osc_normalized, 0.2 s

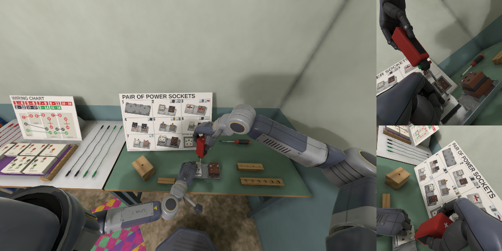R 465 6 242, 0 0 -100, 59 81 0, 36, tips 20 19 124, 23 70 125, 6 70 125, -10 43 56, -22 42 51. L 433 26 61, 64 -19 -74, -71 20 -67, 0, tips 21 -44 80, 17 -50 125, 6 -44 74, -10 -40 66, -22 -38 60. Base. Camera 116 10 692, 70 12 -70, 17 -99 0

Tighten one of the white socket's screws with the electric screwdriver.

[-0.003, 0.001, 0.008, -0.001, -0.004, 0.087, 0.57, -0.008, -0.001, 0.008, 0.000, 0.000, 0.000, -0.007, 0.003, 0.006, 0.000, 0.000, 0.000, 0.000, 0.000, 0.000, 0.000, 0.000, 0.000, 0.000, 0.000, 0.000, 1.00, 0.000, 0.000, 0.000, 0.000, 0.000, 0.000, 0.000, 0.000, 0.000, 0.000, 0.000, 0.000, 0.000, 0.000, 0.000, 0.000, 0.000, 0.000]
